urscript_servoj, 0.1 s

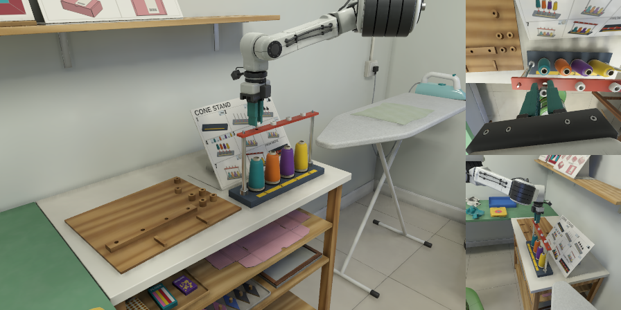R joints 79 89 -109 134 76 -77 -115, 694 -145 1064, 0 0 -100, -15 -99 0, 18. Torso joints 588. Base. Camera 218 852 1396, 45 -81 -38, -88 -48 -2
servoj([1.3804, 1.5507, -1.9034, 2.3413, 1.3193, -1.3472, -2.0000])
rq_move(207)
set_torso([0.588])
set_base([0.000, 0.000, 0.0000])

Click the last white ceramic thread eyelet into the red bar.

servoj([1.3878, 1.5505, -1.9077, 2.3403, 1.3159, -1.3453, -2.0067])
rq_move(255)
set_base([0.000, 0.000, -0.0003])
